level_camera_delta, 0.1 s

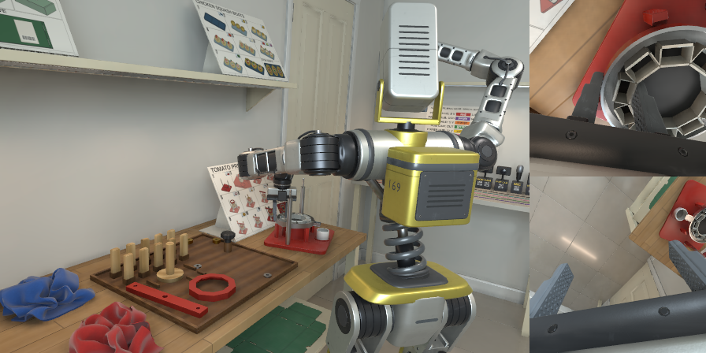R 502 4 1339, 0 100 0, -97 0 -26, 110. L 78 439 1405, 0 100 0, 100 0 0, 34. Base. Camera 522, 1 20 98, 100 -4 0

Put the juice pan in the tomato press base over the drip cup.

R500500500 L500506500500500499490 B500500500
